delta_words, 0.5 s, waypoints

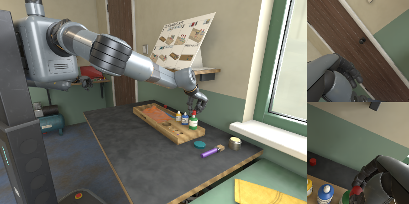R 202 285 782, -10 97 22, 92 0 40, 14, tips 17 31 123, 25 61 125, 6 61 124, -14 43 56. L -493 254 1233, 12 86 49, -21 50 -84, 25, tips 17 -26 123, 25 -67 124, 6 -67 124, -14 -67 121. Camera 417, 0 29 96, 100 1 0

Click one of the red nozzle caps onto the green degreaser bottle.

R down 8 close 14t505529488i499483493m500487494r500500500 L right 0 tipaway 0 close 1t500500500i501499500m500500500r500500500
